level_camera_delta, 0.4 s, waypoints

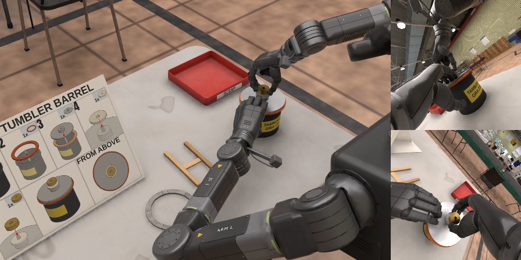R 202 920 1236, 0 100 0, -84 0 55, 27, tips 15 27 124, 23 69 125, 6 69 125, -10 40 62, -21 39 56. L 188 977 1169, 25 60 76, -21 80 -56, 61, tips 15 -9 125, 21 -85 126, 3 -85 125, -12 -85 122, -27 -87 109. Base. Camera 1062, 0 66 75, 100 -1 0

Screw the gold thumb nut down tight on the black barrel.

R499500502500604499485t501512497i499495499m500492498r500501496l500500497 L499521501494499500485t500500500i500512499m501528493r500500500l500500500 B500500500
